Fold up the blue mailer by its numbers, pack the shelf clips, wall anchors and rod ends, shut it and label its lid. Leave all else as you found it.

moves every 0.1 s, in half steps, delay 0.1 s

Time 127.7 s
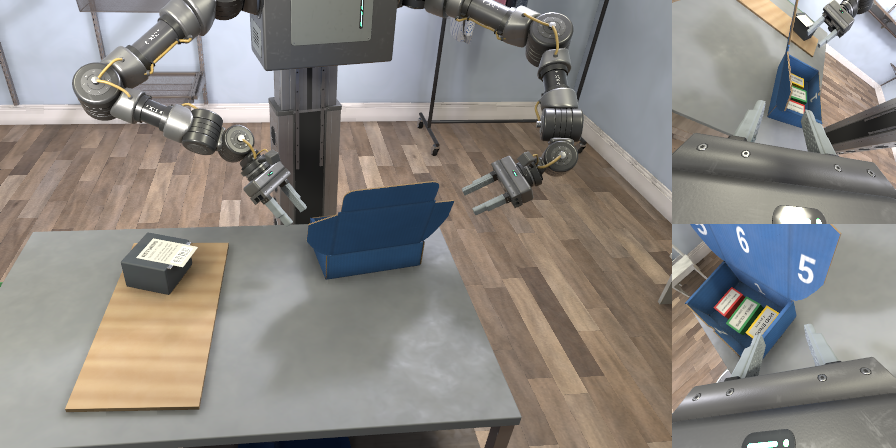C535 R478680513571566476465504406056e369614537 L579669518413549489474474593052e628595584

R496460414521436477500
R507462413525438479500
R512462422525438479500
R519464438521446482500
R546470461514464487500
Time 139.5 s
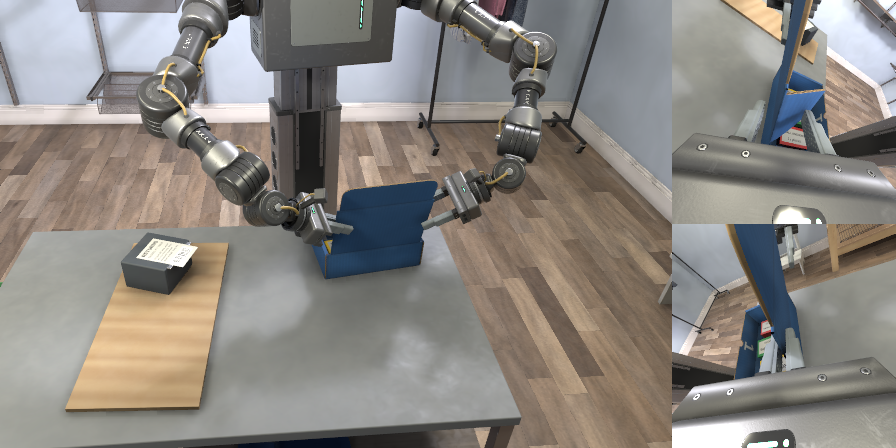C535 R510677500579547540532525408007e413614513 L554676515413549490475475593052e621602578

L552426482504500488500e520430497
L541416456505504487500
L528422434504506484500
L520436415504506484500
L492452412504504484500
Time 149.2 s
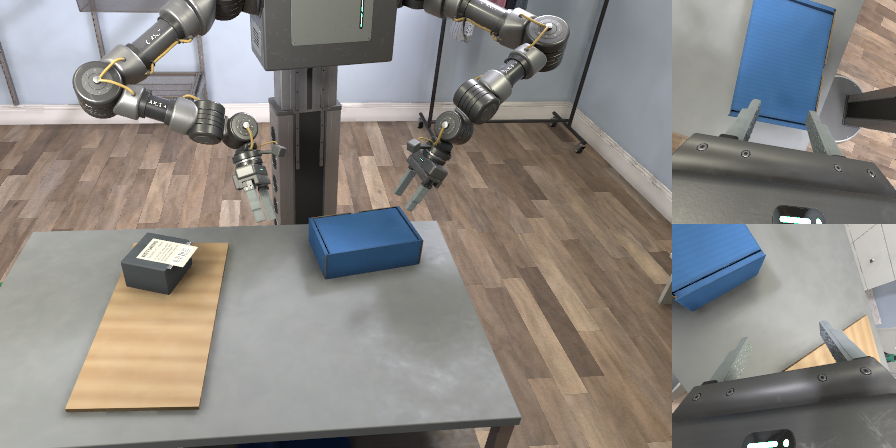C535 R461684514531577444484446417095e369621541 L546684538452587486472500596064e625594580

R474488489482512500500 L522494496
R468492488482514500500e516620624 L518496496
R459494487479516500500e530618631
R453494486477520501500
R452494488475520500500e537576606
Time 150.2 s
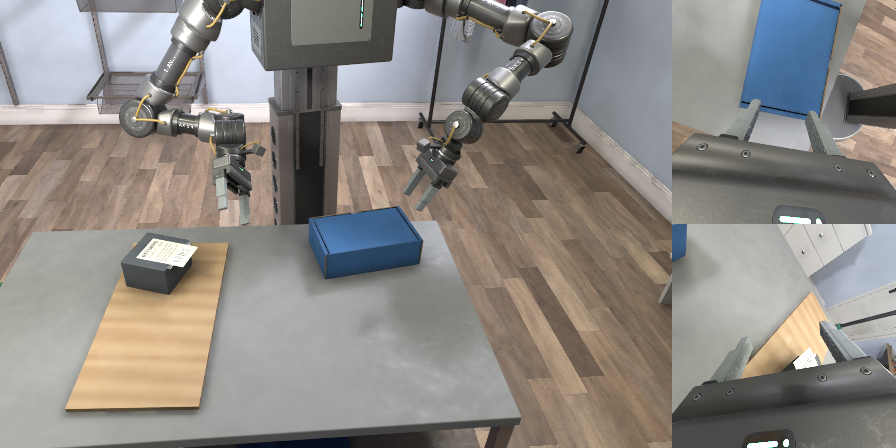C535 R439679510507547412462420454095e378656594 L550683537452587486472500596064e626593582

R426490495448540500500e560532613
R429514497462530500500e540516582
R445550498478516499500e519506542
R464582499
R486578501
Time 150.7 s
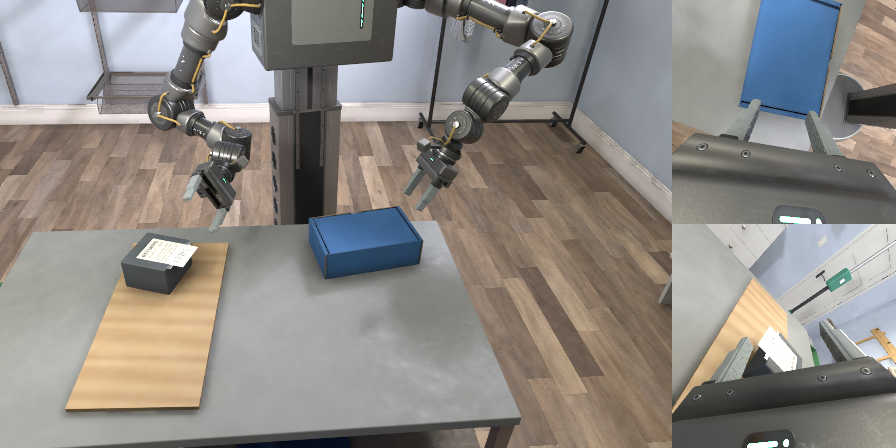C535 R423683509484517403455411492095e386660611 L550683538452587486472500596064e626593582

R496542500 L500500500
R503510499500500500500
hold
hold
hold
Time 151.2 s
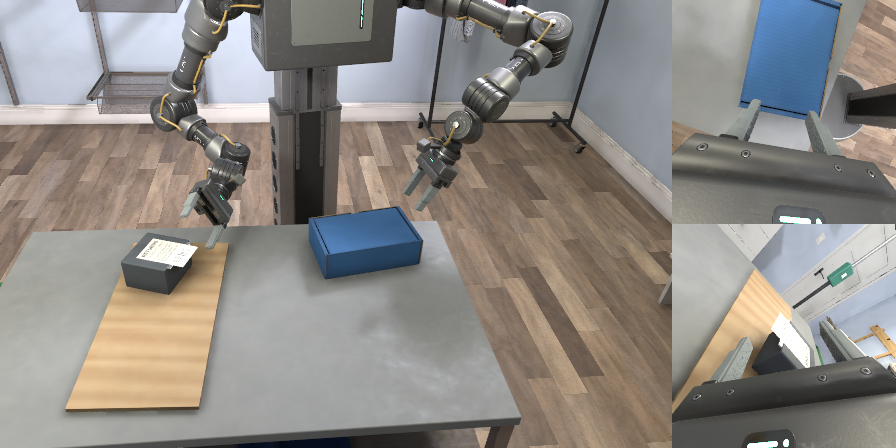C535 R422690509483516403455411493095e387661611 L550683538452587486472500596064e626593582

R499500497500500500460 L500500500500500500460
R498504487500500500460 L500500500500500500460
R494506472500502500460 L500500500500500500460
R493508462500502500469 L500500500500500500460
R491508457 L500500500500500500462
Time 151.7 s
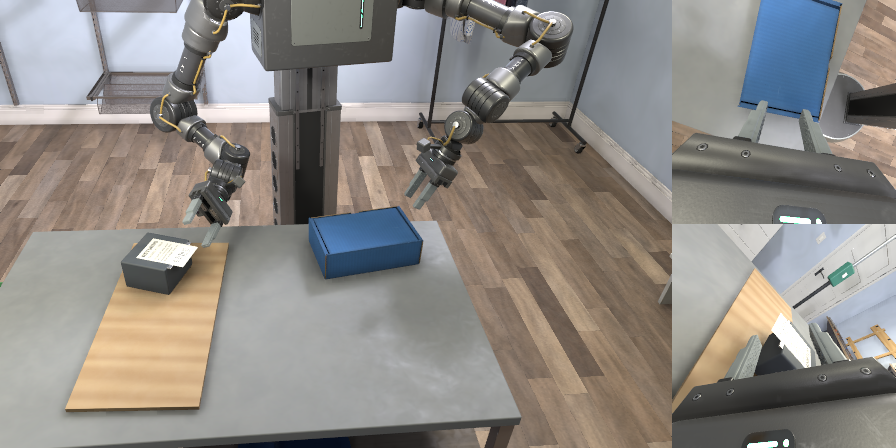C535 R421691505483516403455411493053e388661608 L550683538452587485472500596031e626593582

R492510455
R494506456
R494504472
hold
hold
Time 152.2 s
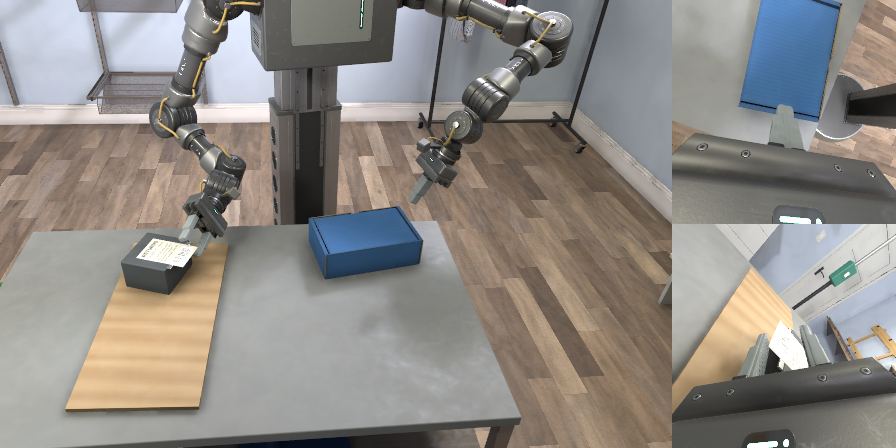C535 R419693496483516403455411493044e389662602 L550683538452587486472500596000e626593582

hold
hold
hold
R500500500500500500460
R500500500500500500460
R500500500500500500460
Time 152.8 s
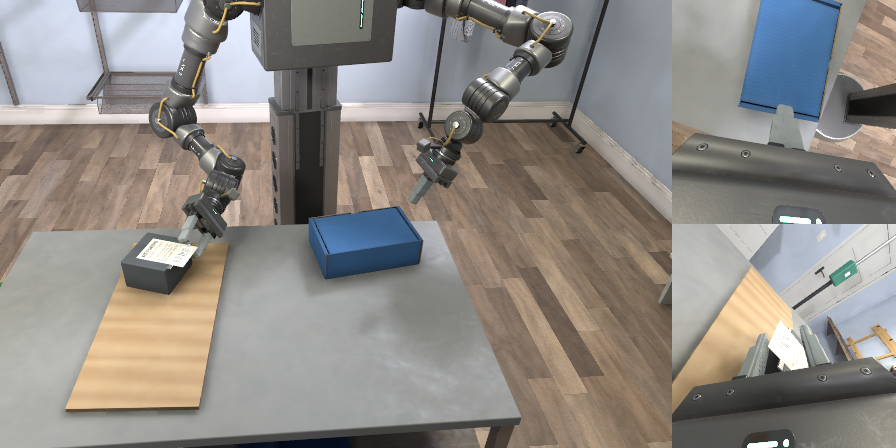C535 R419693496483516403455411493035e389662602 L550683538452587486472500596000e626593582

R500500500500500500472
hold
hold
R500500500
R497484501
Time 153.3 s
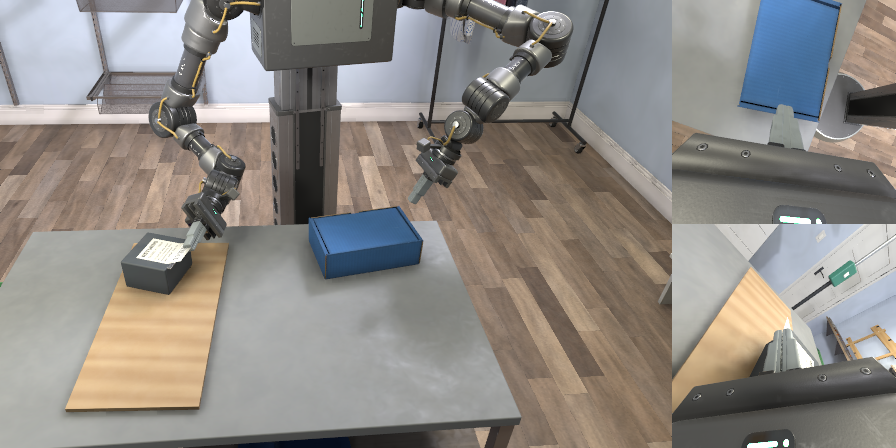C535 R419693496483516403455411494000e389662602 L550683538452587485472500596000e626593582

R495466502
R487452502
R484446505
R477438506e460476499
R476432508
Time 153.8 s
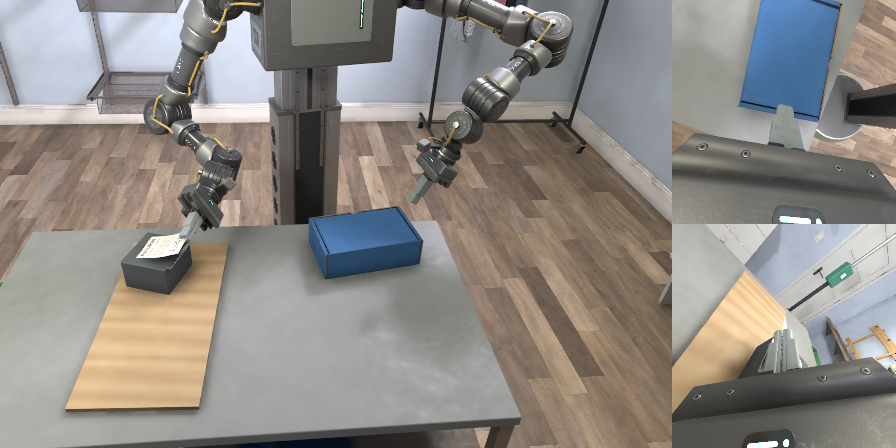C535 R417683497483516403455411493000e382659603 L550683538452587486472500596000e626593582

R487430507
R511434510497492501500
R552456514497466501500 L500500500
R589484520499440502500
R615502527500424500500
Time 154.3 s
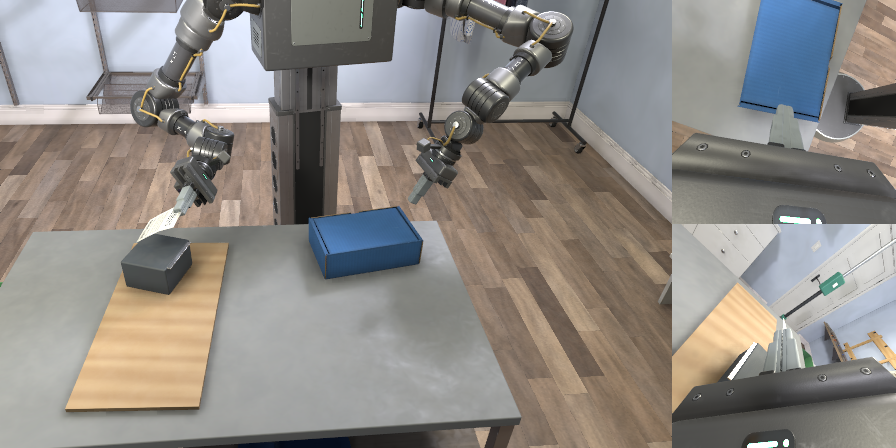C535 R420669499496515401457411488000e371650602 L550683538452587485472500596000e626593582

R625510532501420498500
R628512536501420498500e440434425
R631510540500420500500e458444417
R627510542500422500500
R624508543500422500500
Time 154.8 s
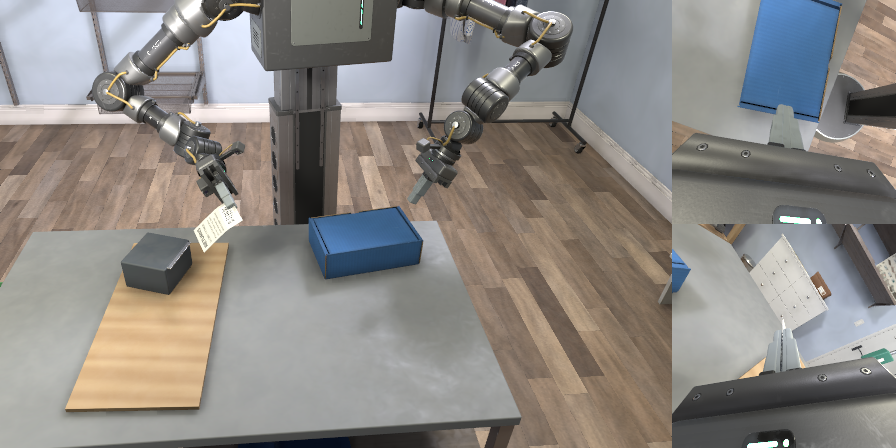C535 R450671507556515419473411465000e358637585 L550683538452587486472500596000e626593582

R622510547500420500500
R618508546502420501500
R615508547502420501500
R613508548502422501500
R612508550500422500500
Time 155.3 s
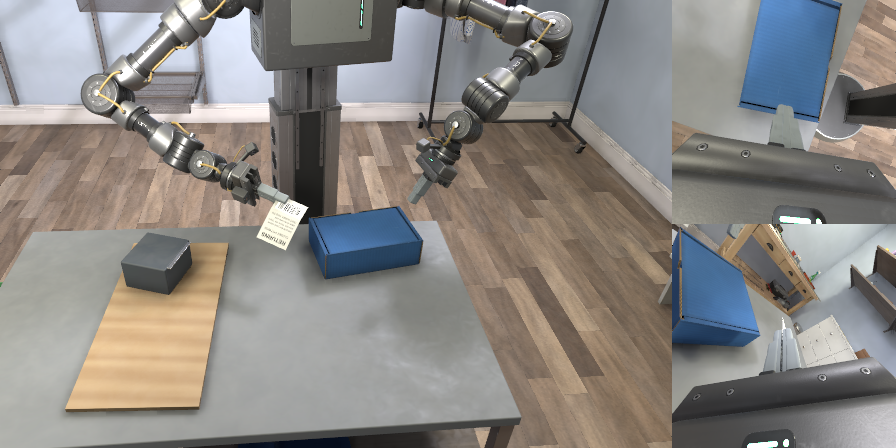C535 R480672519594515469500410455000e365636565 L550683538452587485472500596000e626593582

R612508550500420500500
R608508548500420500500
R599506543501426503500
R565502527501450503500
hold
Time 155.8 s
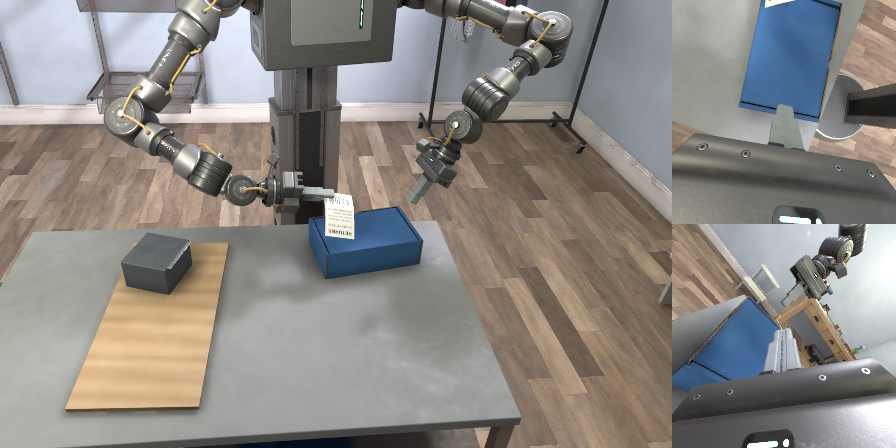C535 R505674530594515530526410464000e390639540 L550683538452587486472500596000e626593582

R503502504
hold
hold
R500528500 L470510480
R500554504 L440518459e446516444
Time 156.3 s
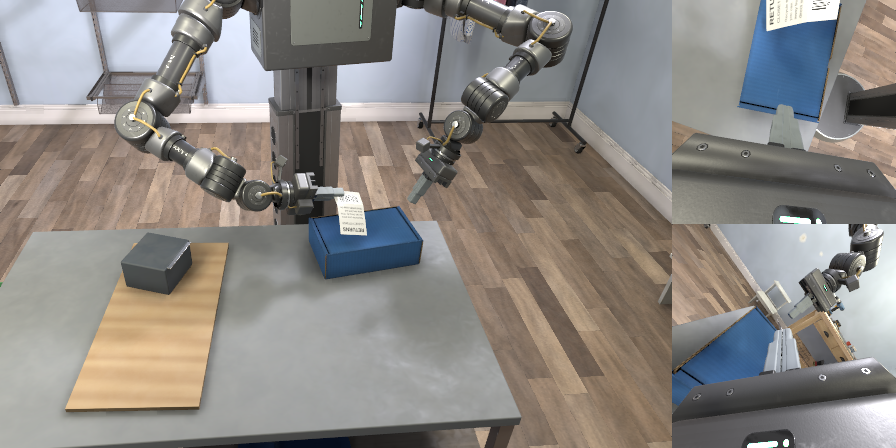C535 R507675531592515535528411465000e391639539 L550683538452587485471500596000e625594580

R496562512 L417522447e428518430
R493552514 L415522446
R492544519 L416522449
R495542522 L420520451
R497544523 L421522449
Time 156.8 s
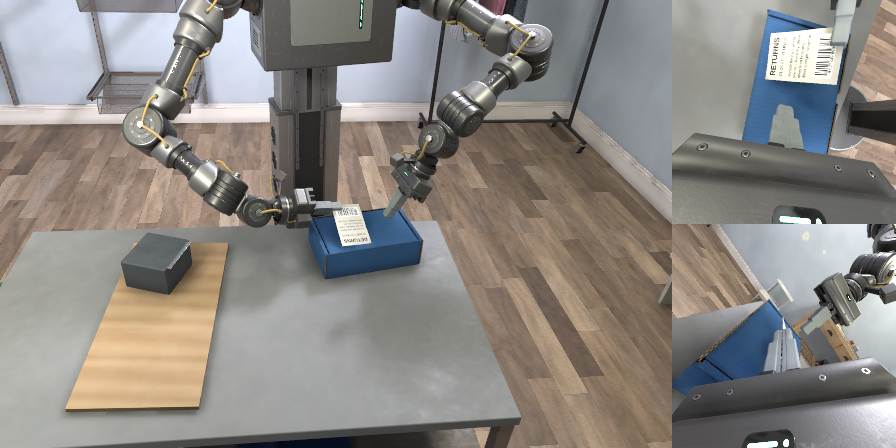C535 R506688534592515535528411465000e394644542 L530689525452587486472500596000e607600565

R494542520 L422522450
R496528512 L429522455
L444524466e435514473
L466530482
L485534494
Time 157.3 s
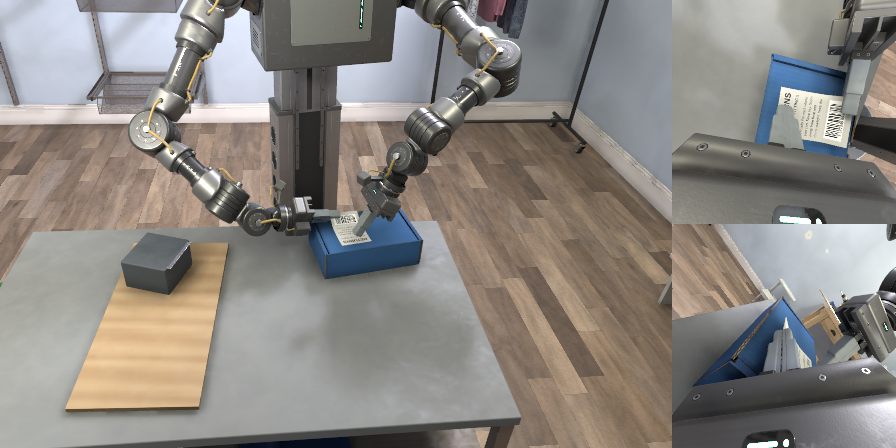C535 R505695537593515535528411465000e395645543 L513695514452587486472500596000e590605557

R499500502 L496526503
hold
hold
hold
R500498500500498500510
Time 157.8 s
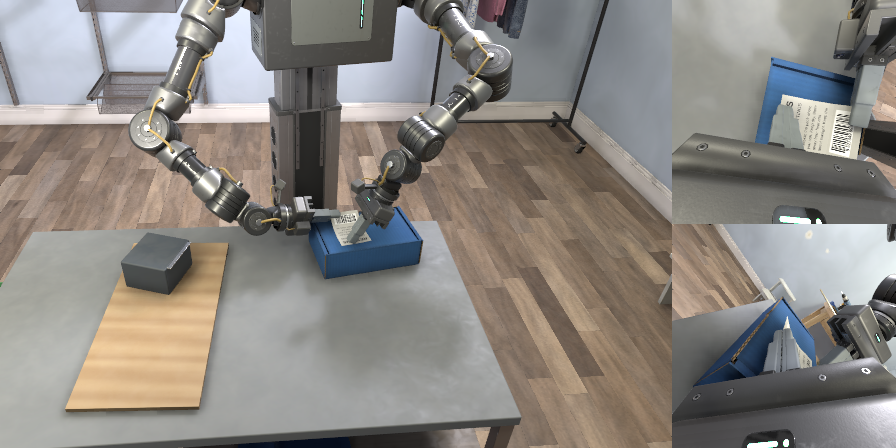C535 R505695537592515535528411465000e395645543 L512698514452586485472500596000e589607557

R498494504
R493488521
R486488540 L497506501
R487504541 L483504502
R491522529 L468504510
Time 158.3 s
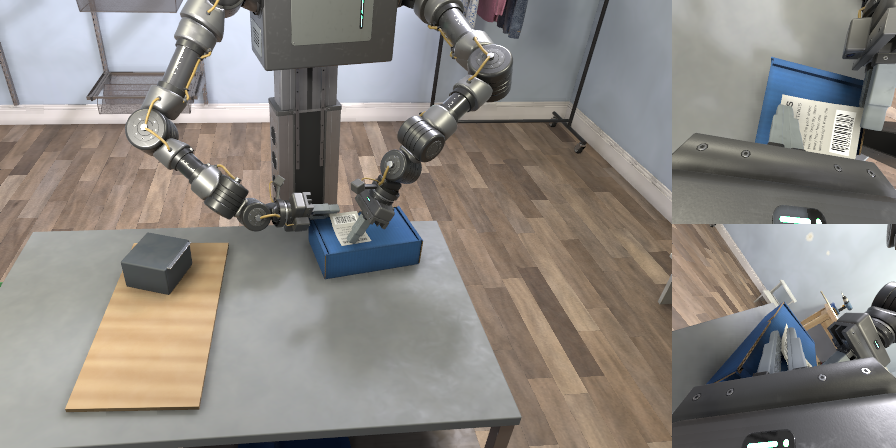C535 R503693543592516535528411466010e391645546 L512698514452587485471501596000e588607557

R495524513 L464502529
L471502550502500501500
L477502565
L481502567
R500504500 L480502564e510510507
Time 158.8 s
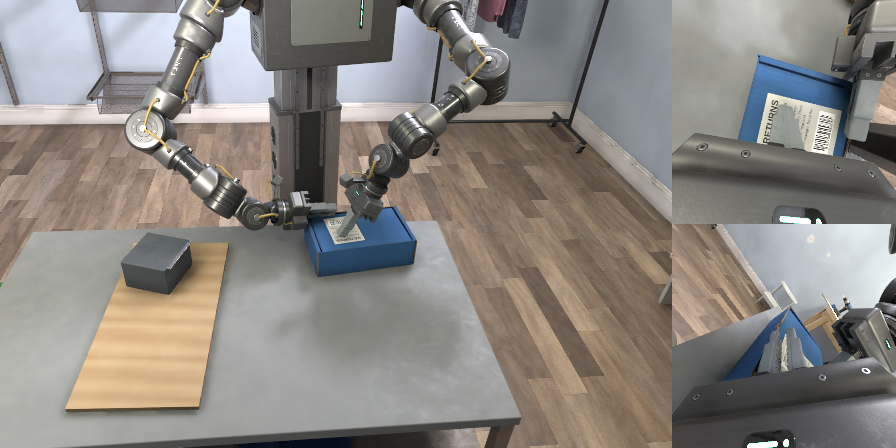C535 R503696545592515536528410465009e392646547 L505698524452586485471500596000e589610559

L482500563e510508507
L493500560e515508510
L510500553e526508516
L533500536e538500518
L550500517
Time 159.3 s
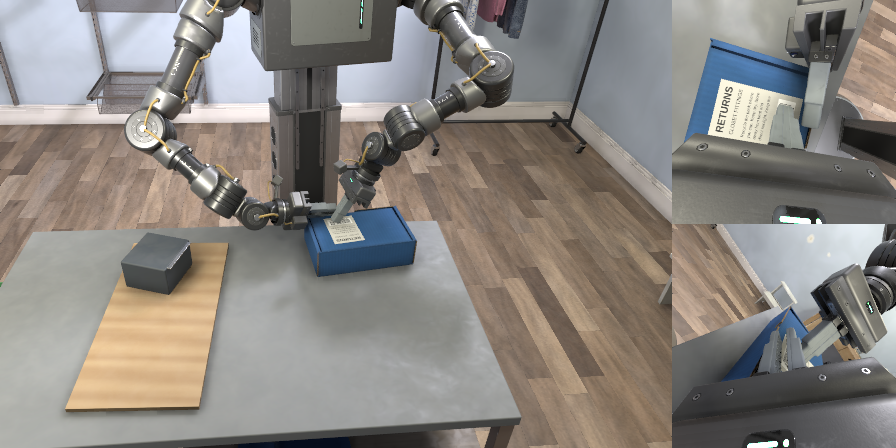C535 R503696545592515536528410466009e392647547 L504698538452587486471500596000e594612562

L547500484
L533500459
L522500437
L518500435
L518500435e485482485
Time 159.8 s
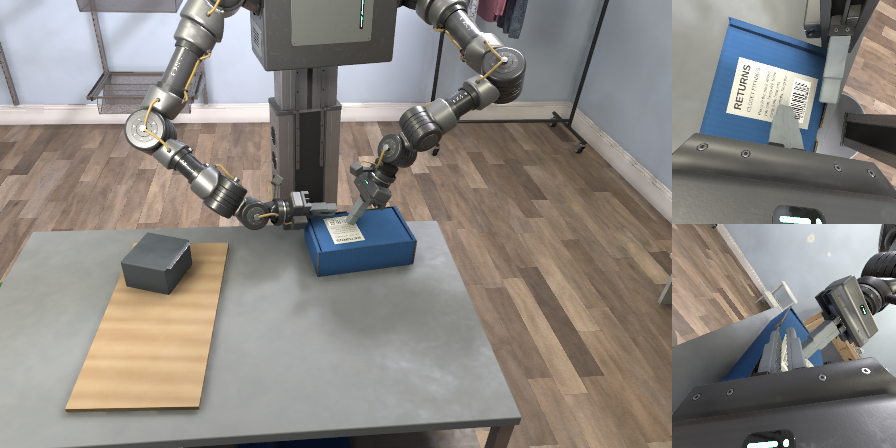C535 R503696545592515535528410466009e391647547 L512698531452586486471500596000e597609562

L520500436
L521500434
R499500502 L518498440
R496482503 L511478463
R497466505 L503458490
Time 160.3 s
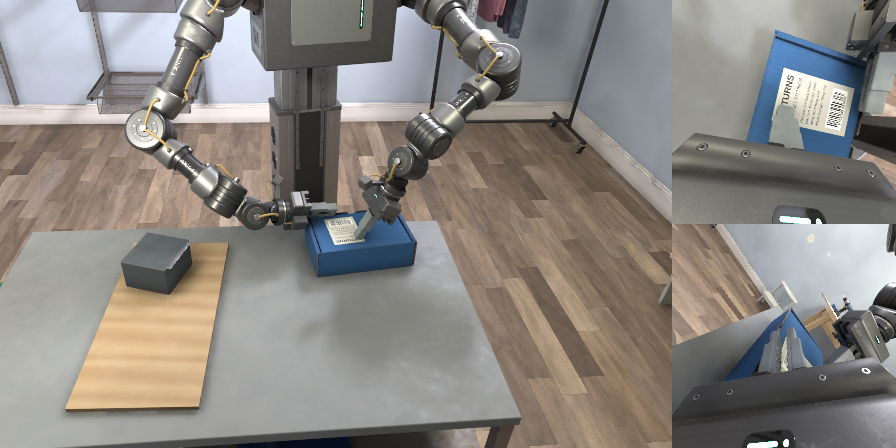C535 R503695545592515535528410466010e391646547 L517698516452586486471499596000e593606559

R498466504 L498460504
hold
hold
hold
hold
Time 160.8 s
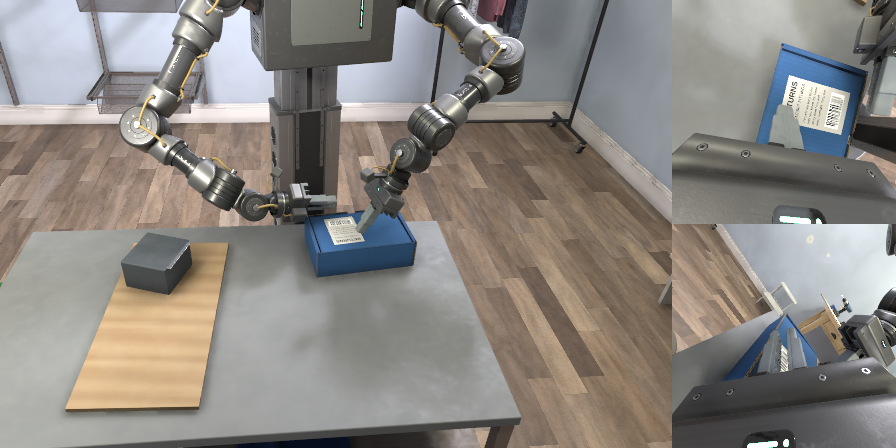C535 R502691546592516535528411465010e389645547 L517692516452586486471500596000e595603559

hold
L501498503
R501498503 L501498503
hold
hold
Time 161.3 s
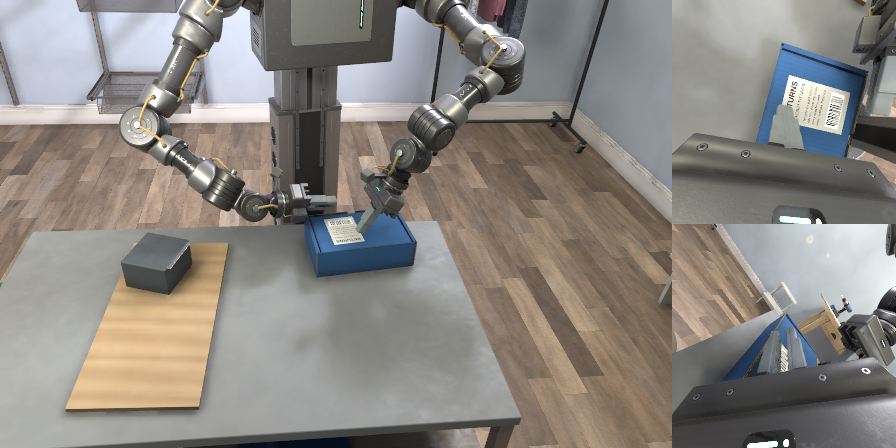C535 R502690546592516536528411465010e389645547 L517692516452586486471500596000e595603559

hold
R481468506500500500540 L522464518500500500540
R457436509500500500540 L550434533500500500540e567448524
R426426506500500500540 L592434544500500500540e596446546
R406436502500500500540 L623460549500500500540e606458565
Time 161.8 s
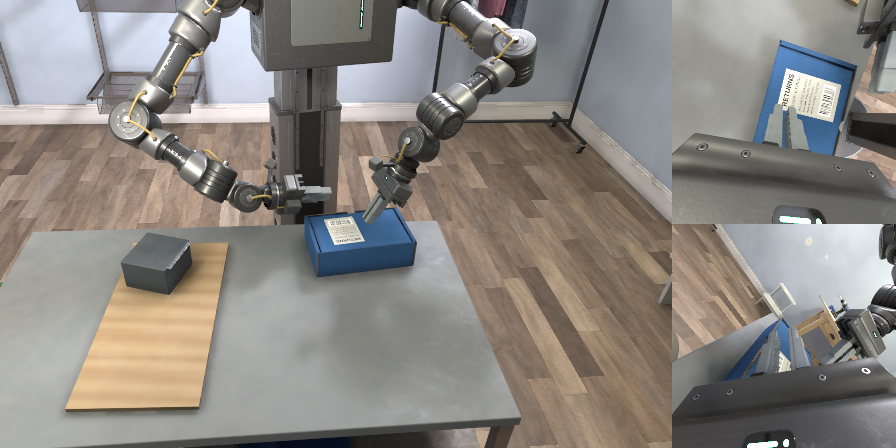C535 R495681547592516535528411465028e379639549 L526682521452587485471500596021e606596563

R389446496500500500540 L644478549500500500540e609466580
R395452492501500498540 L645482547500500500540e599470586
R426468495501500498540 L647484546500500500540e593470594
R469486499501498498538 L634484546500500500540e578472591
L590490532502500501532
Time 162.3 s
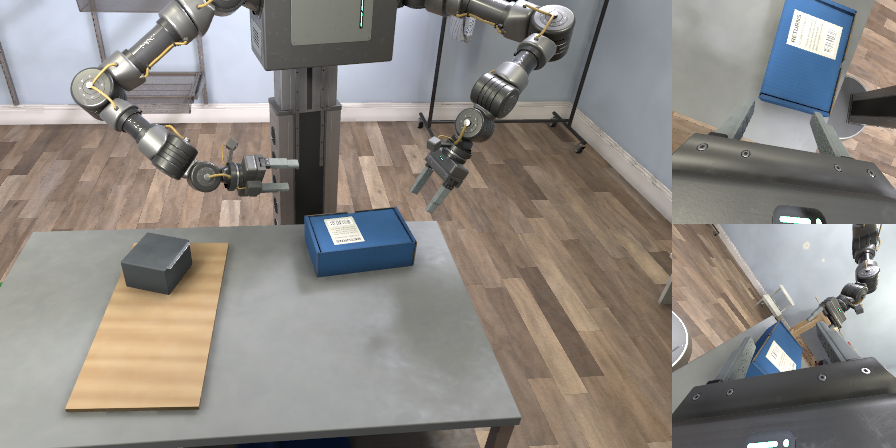C535 R475672546592516535528411465100e363625552 L561678533452587485471501596093e630588585

R503500499500500500500 L538496513
hold
hold
hold
hold
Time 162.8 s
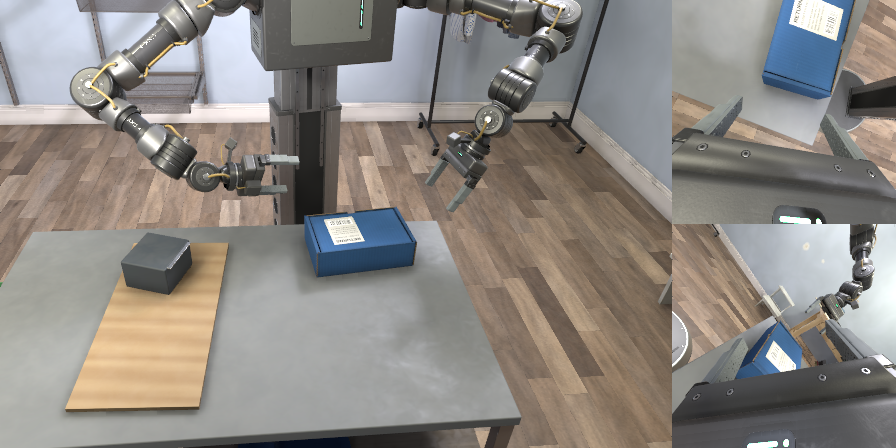C535 R475672546592515535528411465110e363625552 L565677535452587486471500596110e632587588

R502500501
L503500499
R500500500
L501500498
hold
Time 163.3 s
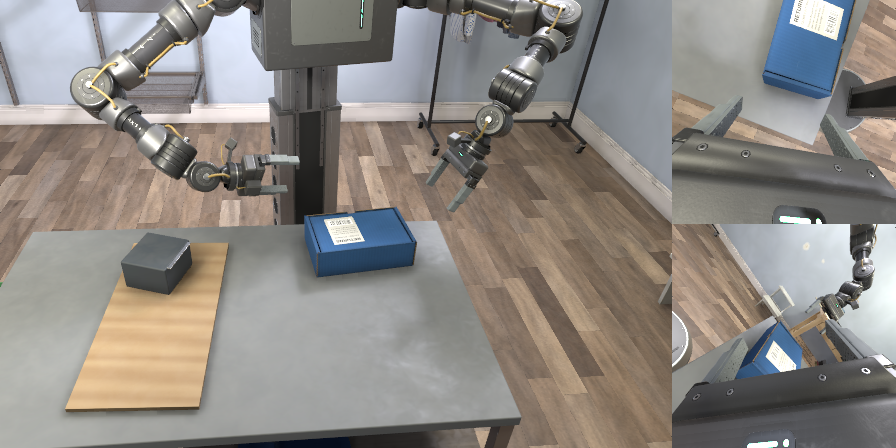C535 R475672546592515535528411465110e363625552 L566677534452587486471500596110e632587588

hold
hold
hold
hold
R500500500
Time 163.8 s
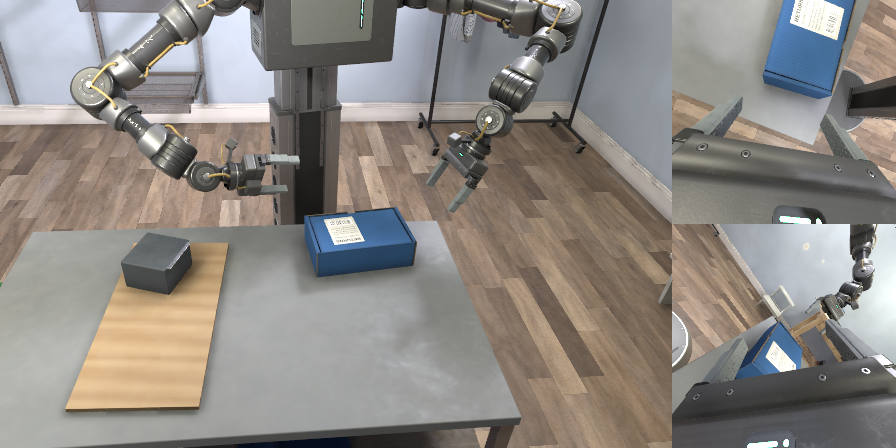C535 R475672546592516535528411465110e363625552 L566677534452587486471500596110e632587588

hold
hold
hold
hold
hold
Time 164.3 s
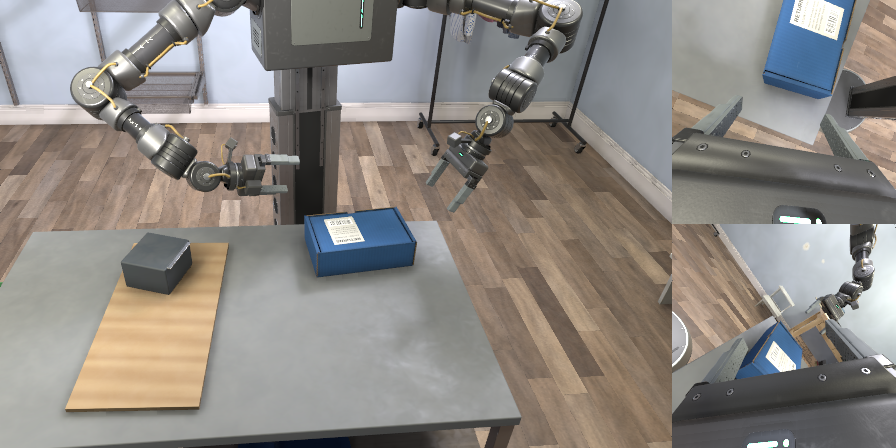C535 R475672546592516535528411465110e363625552 L566677534452587486471500596110e632587588

done
